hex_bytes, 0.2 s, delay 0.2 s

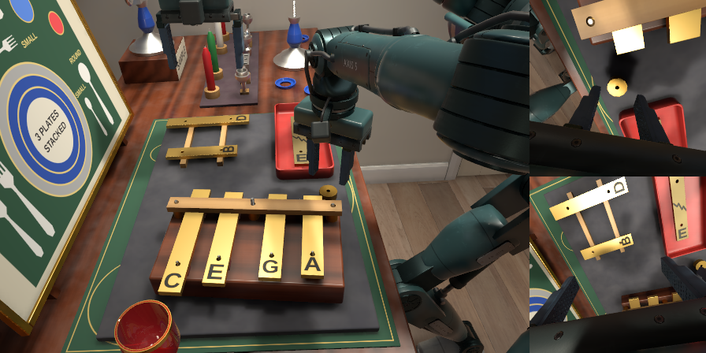R -121 283 669, -1 100 0, 100 1 -10, 110. L 82 427 520, -1 100 0, -85 -1 53, 45. Base. Camera 504, -4 64 77, 100 6 0

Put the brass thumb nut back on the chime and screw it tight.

800800800800800800009803800809800800800964800800800
